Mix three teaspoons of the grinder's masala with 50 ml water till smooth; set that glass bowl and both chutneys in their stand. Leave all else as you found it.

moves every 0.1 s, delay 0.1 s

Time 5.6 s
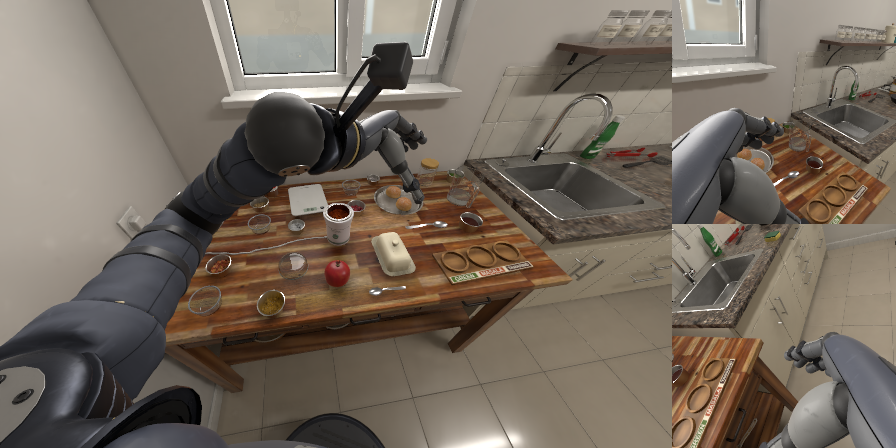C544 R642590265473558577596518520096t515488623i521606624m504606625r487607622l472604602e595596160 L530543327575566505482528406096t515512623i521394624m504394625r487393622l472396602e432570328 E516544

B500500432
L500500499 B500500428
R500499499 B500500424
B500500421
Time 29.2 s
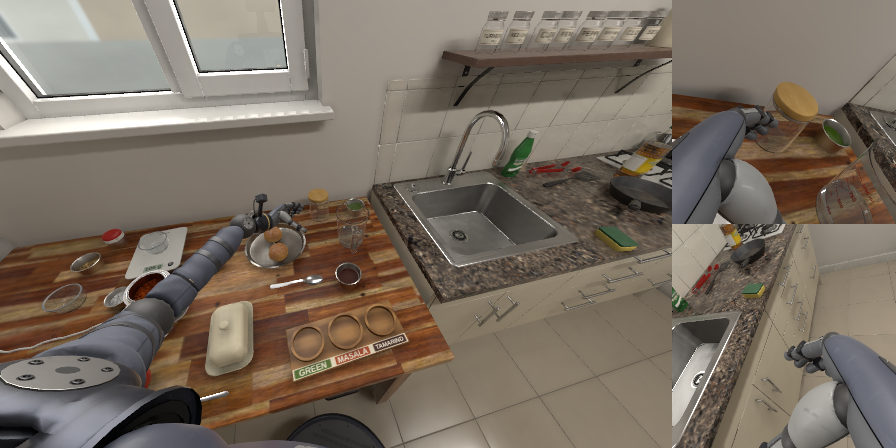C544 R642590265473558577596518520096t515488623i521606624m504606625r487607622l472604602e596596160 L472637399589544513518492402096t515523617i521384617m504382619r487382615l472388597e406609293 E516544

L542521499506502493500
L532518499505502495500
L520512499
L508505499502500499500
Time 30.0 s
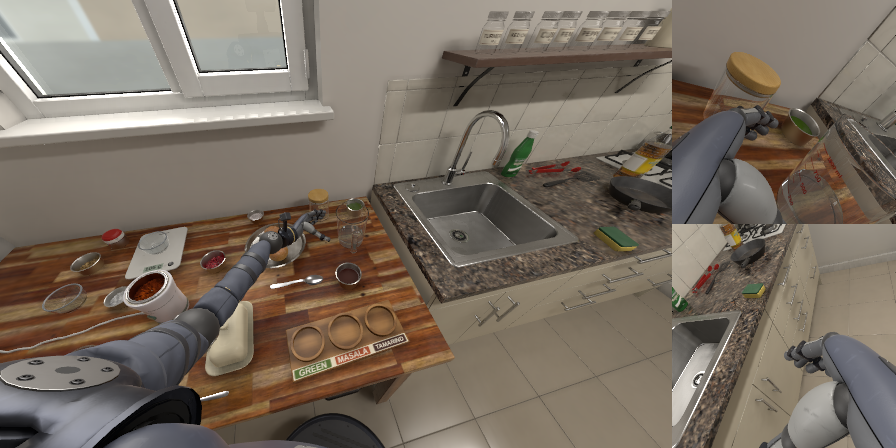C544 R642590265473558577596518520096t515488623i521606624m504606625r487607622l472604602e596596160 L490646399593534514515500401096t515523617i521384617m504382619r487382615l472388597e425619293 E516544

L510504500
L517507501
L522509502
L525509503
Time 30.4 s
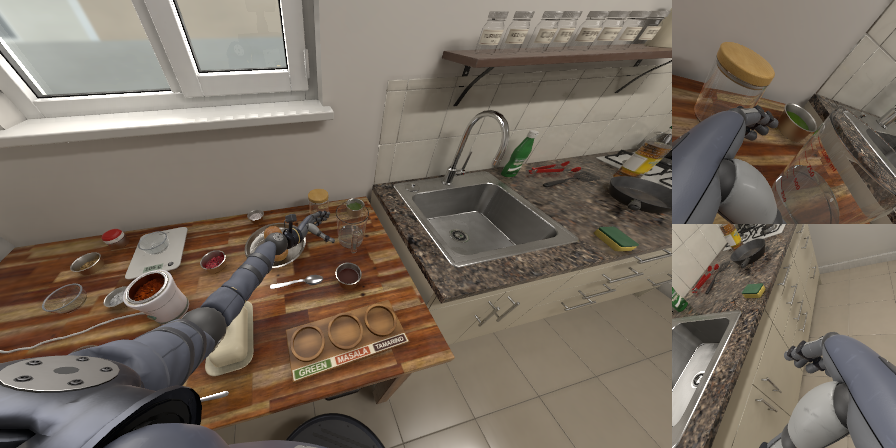C544 R642590265473558577596518520096t515488623i521606624m504606625r487607622l472604602e596596160 L495648399593534514515500401096t515523617i521384617m504382619r487382615l472388597e429620294 E516544

L524509503
L523508503
L522508503
L519507503
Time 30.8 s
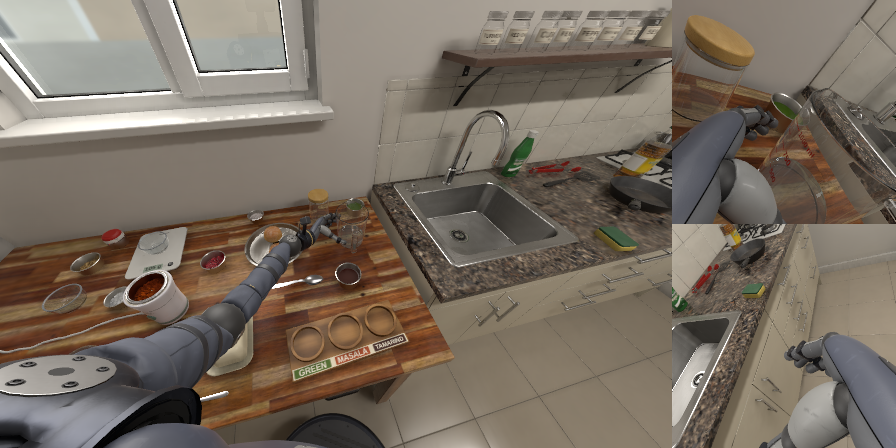C544 R642590265473558577596518520096t515488623i521606624m504606625r487607622l472604602e595596160 L504651400593534514515500401096t515523617i521384617m504382619r487382615l472388597e438620296 E516544

L514505503
L508503502
L503501501
hold
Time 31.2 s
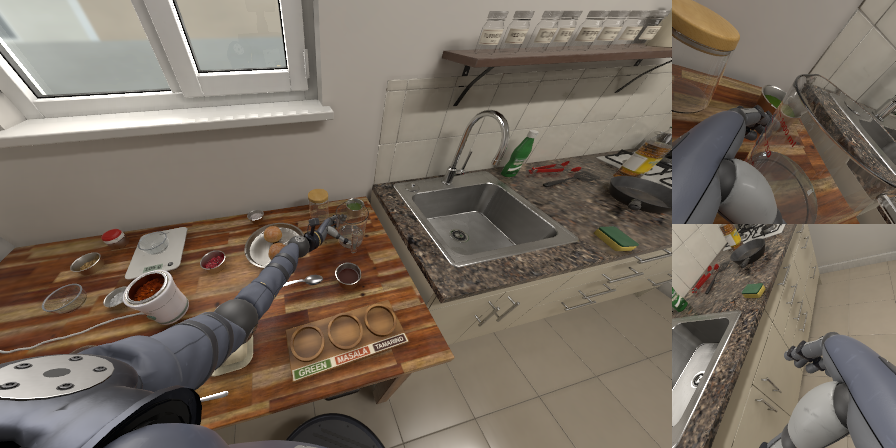C544 R642590265473558577596518520096t515488623i521606624m504606625r487607622l472604602e595596160 L510654402593534514515500401096t515523617i521384617m504382619r487382615l472388597e445619298 E516544

hold
Lt500491505i500507505m500509506r500509505l500513508
Lt500488507i500511507m500513507r500513507l500516510
Li500512506m500513505r500512506
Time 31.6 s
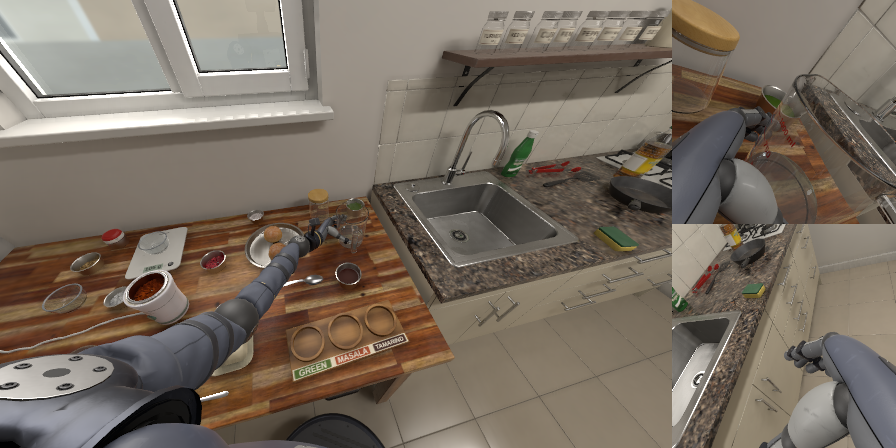C544 R642590265473558577596518520096t515488623i521606624m504606625r487607622l472604602e596596160 L511654402593534514515500401096t515522618i521384618m504384620r487383616l472391599e445619298 E516544

Lt500488504i500515504m500513502r500511503l500505502
Li500507503m500501500r500505501l500495498
Lt501470506i500514504m500505501r500502500
Lt502453504i499523505m500510501
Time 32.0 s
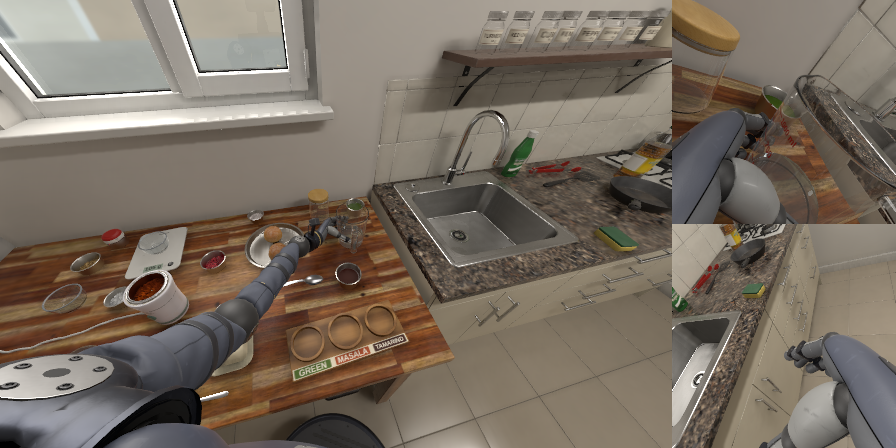C544 R642590265473558577596518520096t515488623i521606624m504606625r487607622l472604602e596596160 L510654402593534514515500401096t514516622i521391623m504394625r487398622l472404606e445619298 E516544

Lt502449502i499529506m500514501
Li499530506
hold
L500499500i499530506
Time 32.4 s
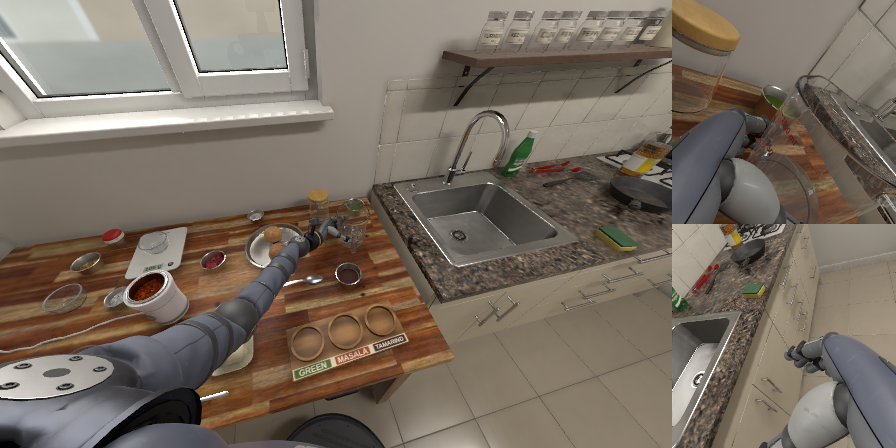C544 R642590265473558577596518520096t515488623i521606624m504606625r487607622l472604602e596596160 L510654402593534514515500401096t514512623i521390622m504394625r487398622l472399604e445619298 E516544

L500497500
L501493500
L500489500
L499488500t505451502i499530506m501514501
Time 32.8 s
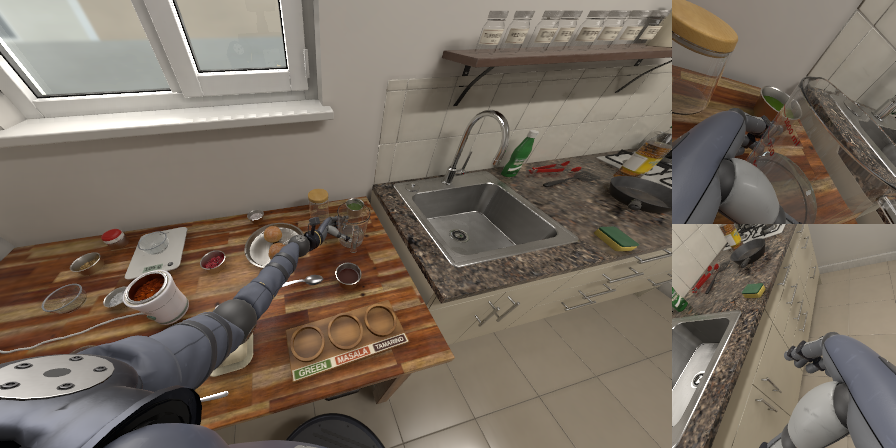C544 R642590265473558577596518520096t515488623i521606624m504606625r487607622l472604602e595596160 L511652401593534514515500401096t512512623i521390622m503394625r487397622l472399604e444619297 E516544

L499490500
L500492500t507451502i499530506r500501500e492498502
L500495500
hold
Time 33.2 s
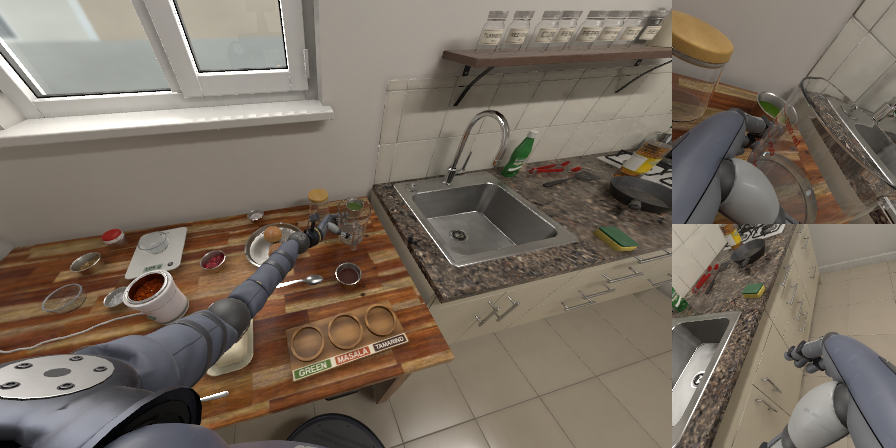C544 R642590265473558577596518520096t515488623i521606624m504606625r487607622l472604602e596596160 L511649401593534514515500401096t513512623i521390622m504394625r487397622l472399604e441618298 E516544

hold
L500488500
L498476499
L493467498500498500500
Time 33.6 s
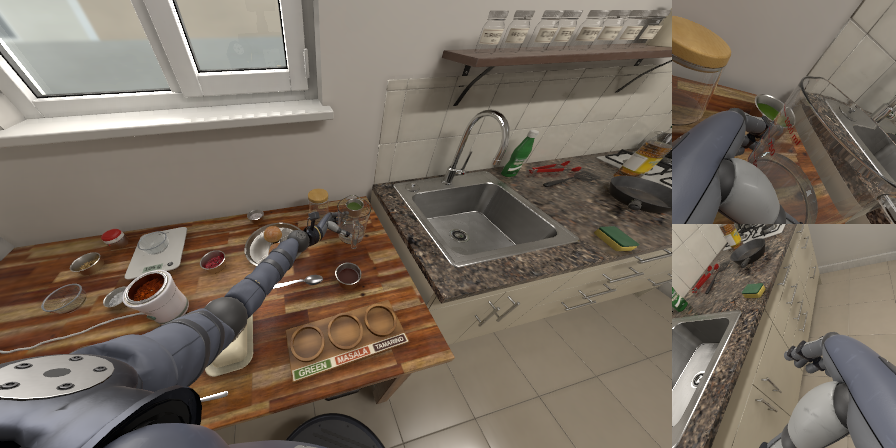C544 R642590265473558577596518520096t515488623i521606624m504606625r487607622l472604602e595596160 L511646401593534514515500401096t514512623i521390622m504395625r487398622l472399604e439618298 E516544

L486466496500496500500
L473466493500493499500
L461469491500490499500t506452502i498530506
L453475490500488499500
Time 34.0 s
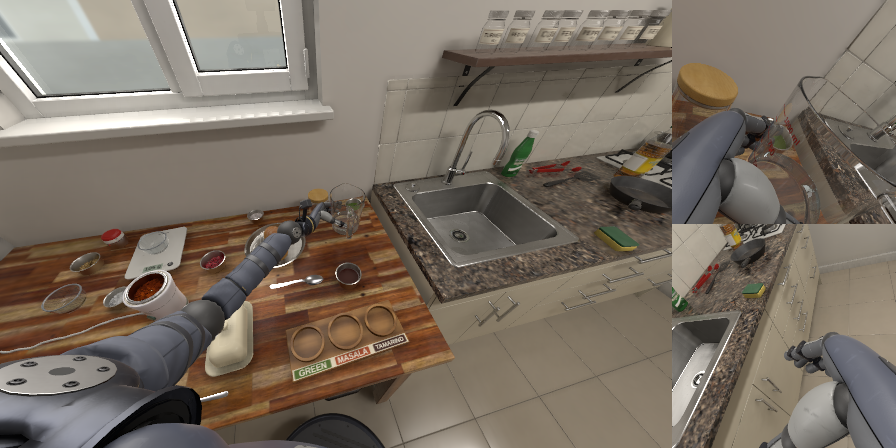C544 R642590265473558577596518520096t515488623i521606624m504606625r487607622l472604602e596596160 L502632400591535521523500403096t514512623i521390622m504395625r487398622l472399604e427617296 E516544

L451480490500487499500
L451487490500487499500
L452492490500488499500
L452496489500488499500
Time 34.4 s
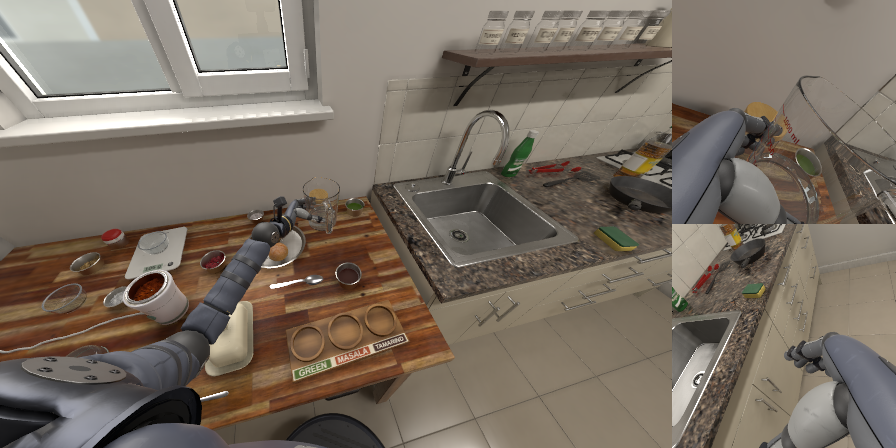C544 R642590265473558577596518520096t515488623i521606624m504606625r487607622l472604602e596596160 L481625396586534538541500409096t515512623i520390622m503395625r487398622l472399604e422624283 E516544

L450496489500487499500
L450497489500487499500
L450497490500487499500
L451498490500487499500
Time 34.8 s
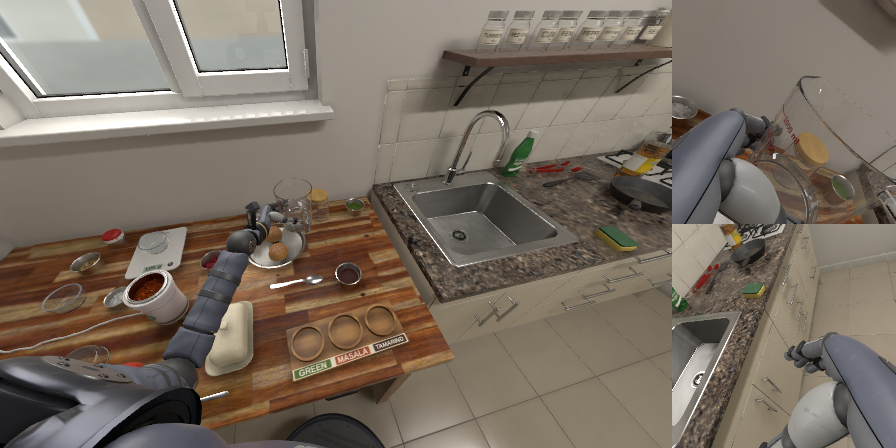C544 R642590265473558577596518520096t515488623i521606624m504606625r487607622l472604602e596596160 L462623393578534552555500417096t515512623i520390622m503395625r487398622l472399604e420628271 E516544

L451497490500487499500t503452502i500530506m501513501
L451497489500487499500
L451497489500486500500
L451498490500486500500
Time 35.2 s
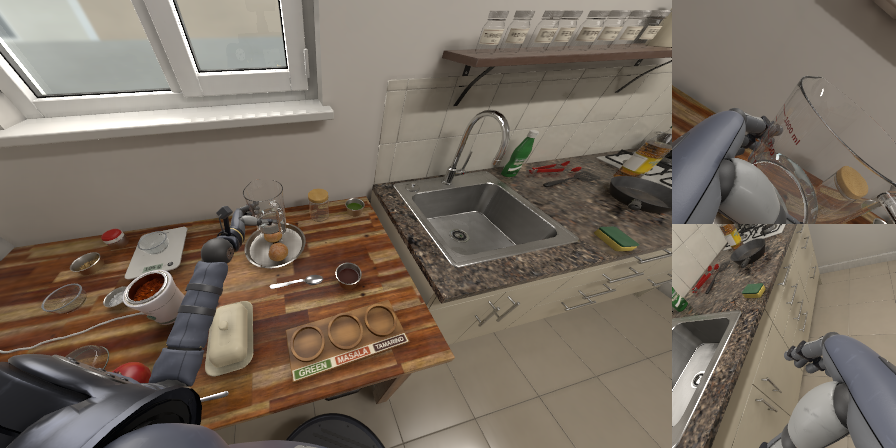C544 R642590265473558577596518520096t515488623i521606624m504606625r487607622l472604602e596596160 L437622388565533568572499431096t514512623i521390622m503395625r487398622l472399604e420630262 E516544

L451497490501487500500
L451497490501487499500
L451496490500487499500
L451497490500487500500e500500496
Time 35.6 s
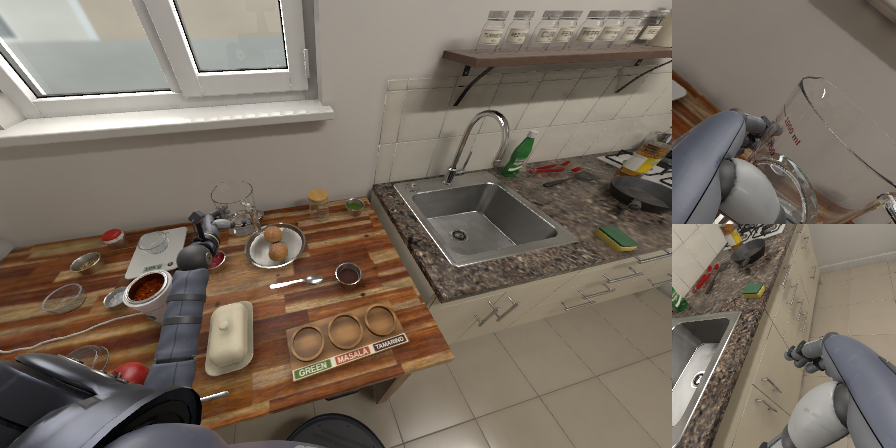C544 R642590265473558577596518520096t515488623i521606624m504606625r487607622l472604602e596596160 L417621385553532579583499445096t514512623i521390622m503395625r487398622l472399604e421631257 E516544

L451497490500487500500e500500498
L452497490500487500500e502500501
L452497491501487500500e503500503
L452500491501486500500e503500505
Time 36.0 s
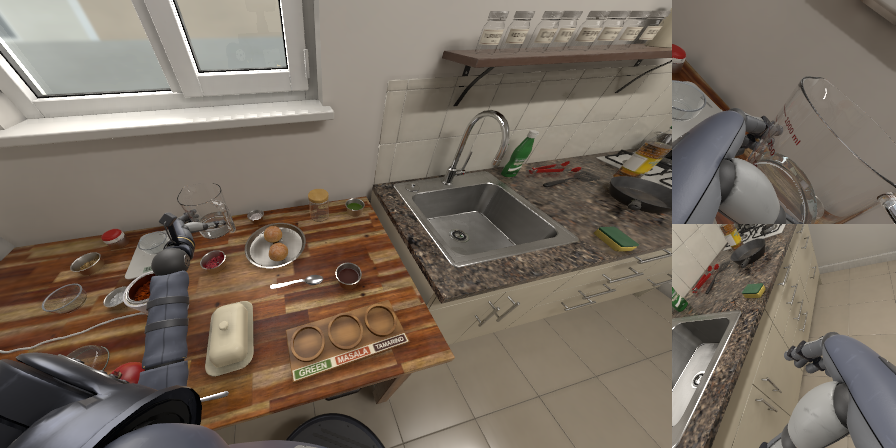C544 R642590265473558577596518520096t515488623i521606624m504606625r487607622l472604602e596596160 L393620381534533588593499464096t513512623i521390623m503395625r487398622l472399604e421631256 E516544

L453504491500486500500
L453508491500487500500t506453502i499530506
L454510491501488500500
L463510493501490500500
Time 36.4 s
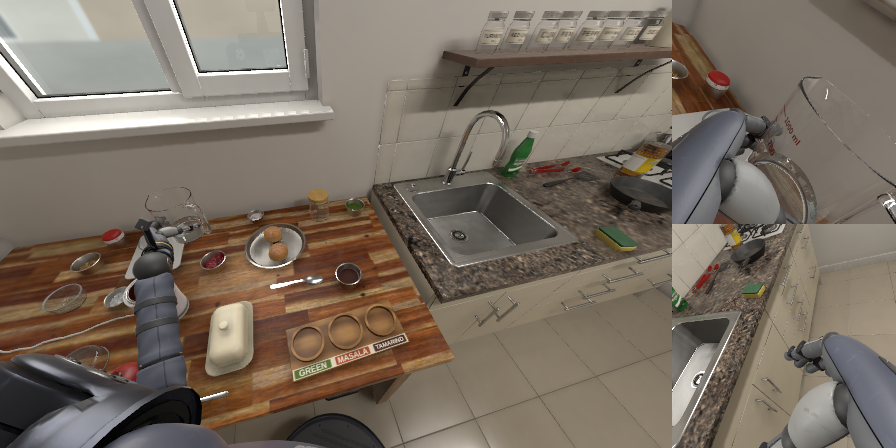C544 R642590265473558577596518520096t515488623i521606624m504606625r487607622l472604602e596596160 L371623377517532593599499483096t514512623i521390623m503395625r487398622l472399604e422631259 E516544

L474507495500492500500
L487502497
hold
L501499499
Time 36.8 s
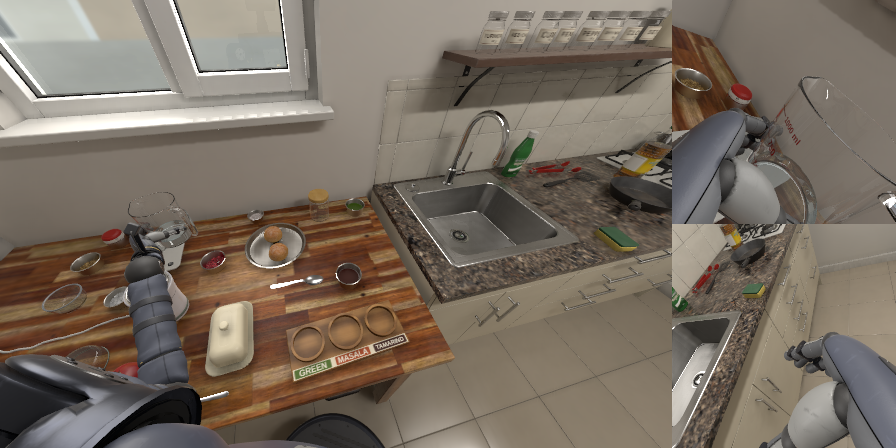C544 R642590265473558577596518520096t515488623i521606624m504606625r487607622l472604602e596596160 L361626376508532594600499492096t514512623i521391623m503395625r487398622l472399604e423631262 E516544

hold
hold
hold
hold
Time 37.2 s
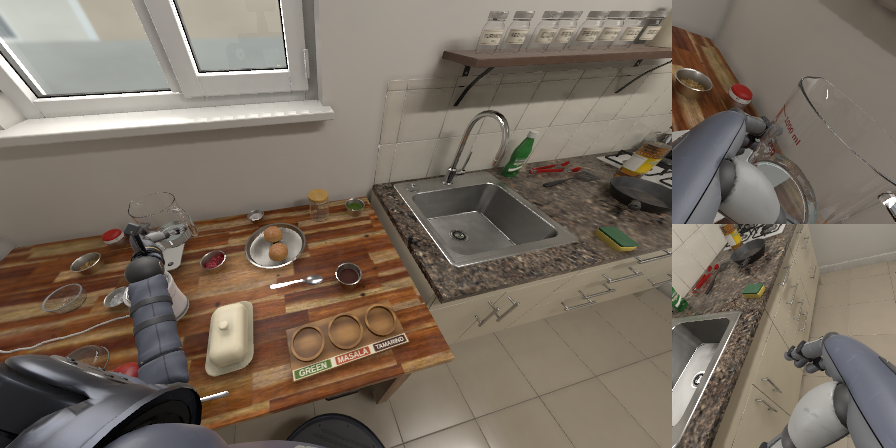C544 R642590265473558577596518520096t515488623i521606624m504606625r487607622l472604602e596596160 L361626376508532594600499492096t514512623i521391623m503395625r487398622l472399604e423631262 E516544

L501498500
hold
L500498499
L500498499
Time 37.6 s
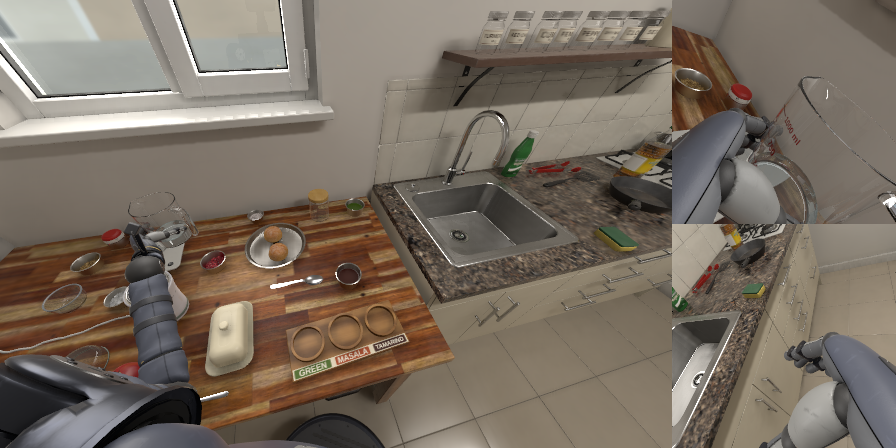C544 R642590265473558577596518520096t515488623i521606624m504606625r487607622l472604602e596596160 L361626376508532594600499492096t514512623i521391623m503395625r487398622l472399604e423631262 E516544

hold
L501500499500500498500t504453502
L502501499499500494500
L502504499498500490500
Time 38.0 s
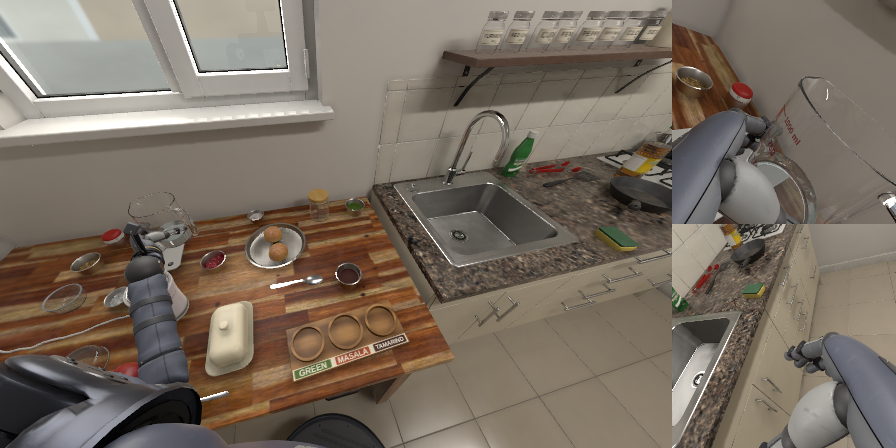C544 R642590265473558577596518520096t515488623i521606624m504606625r487607622l472604602e596596160 L362626376508532594600498492096t514513623i521391623m503395625r487398622l472399604e423631262 E516544

L502506499497500486500
L503507499496500484500
L503507499496500484500e493497505
L502508499496500483500e492497505
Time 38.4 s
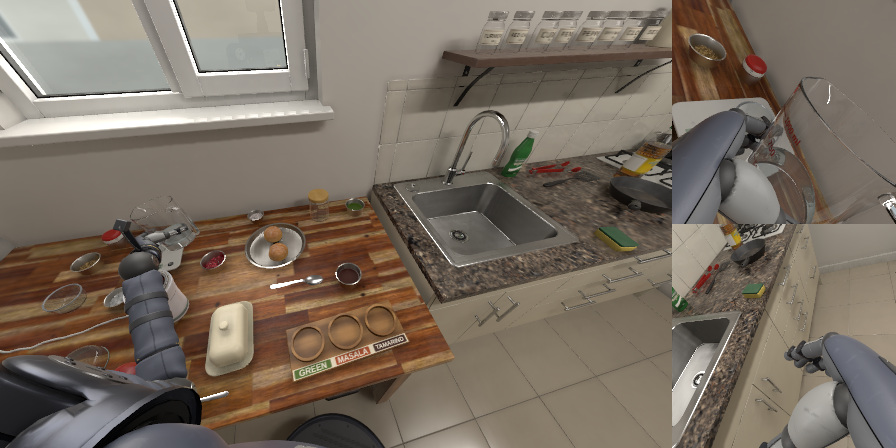C544 R642590265473558577596518520096t515488623i521606624m504606625r487607622l472604602e596596160 L363629375516534593597476493096t514513622i521391623m503395625r487398622l472399604e422630263 E516544

L500509499496500483500e492496507
L499508499496500482500e492495509
L499509500496500482500e491494510
L498509500496500482500
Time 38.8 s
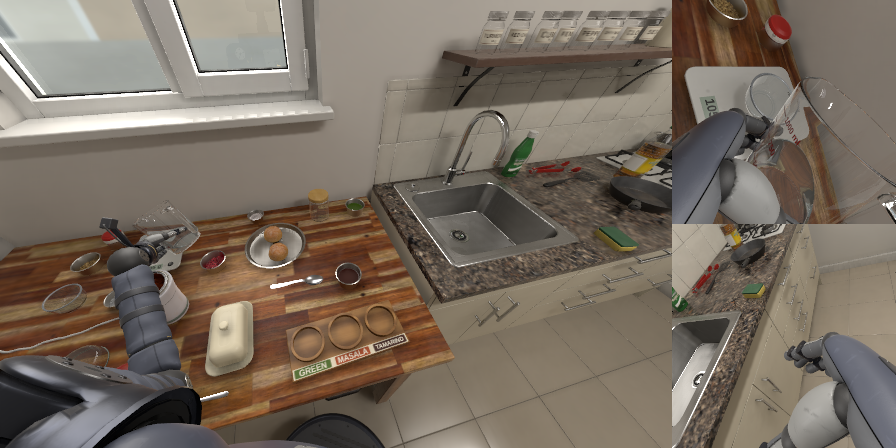C544 R642590265473558577596518520096t515488623i521606624m504606625r487607622l472604602e596596160 L363633375524534591589454495096t514513622i521391623m503395625r487398622l472399604e419629266 E516544

L497509500495500483500
L496508500496500484500
L496509500496500484500
L496508500496500485500
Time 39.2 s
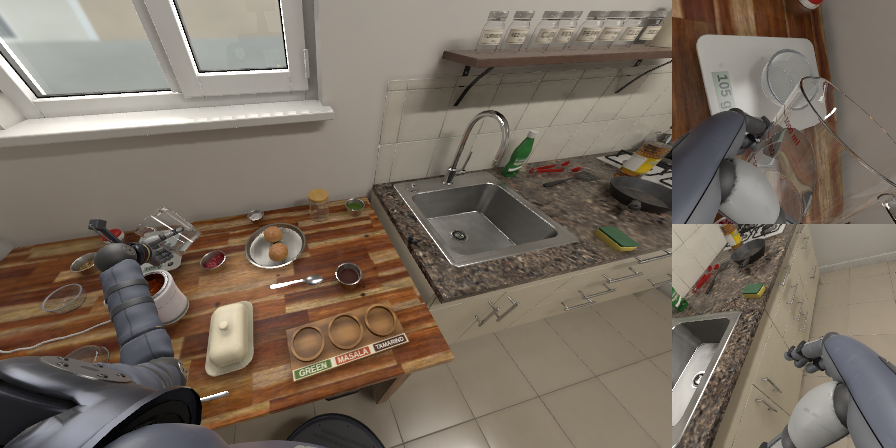C544 R642590265473558577596518520096t515488623i521606624m504606625r487607622l472604602e596596160 L362638375533532589571430499096t514512623i521391623m503395625r487398622l472399604e415626271 E516544

L497506501497500488500
L498503500499500493500
L500501499499500497500
hold
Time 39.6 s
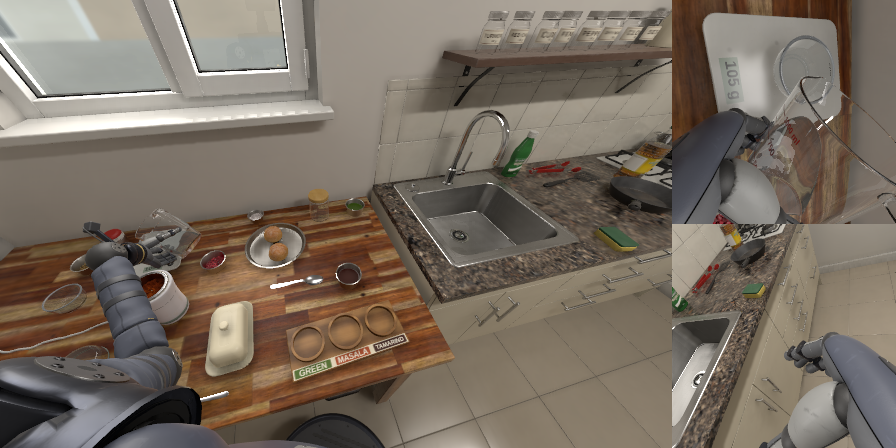C544 R642590265473558577596518520096t515488623i521606624m504606625r487607622l472604602e596596160 L361641376538530587560420501096t514512623i521391623m503395625r487398622l472399604e412623275 E516544

hold
hold
hold
hold
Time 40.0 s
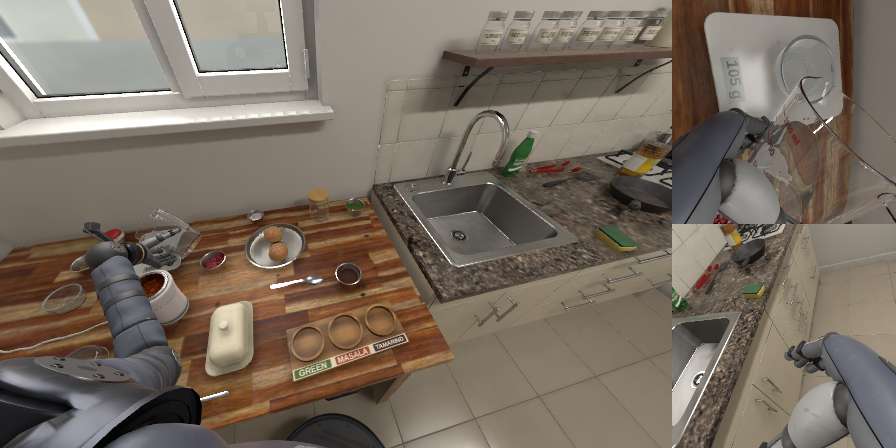C544 R642590265473558577596518520096t515488623i521606624m504606625r487607622l472604602e596596160 L361641376538531587560420502096t514512623i521391623m503395625r487398622l472399604e412623275 E516544

hold
hold
hold
hold
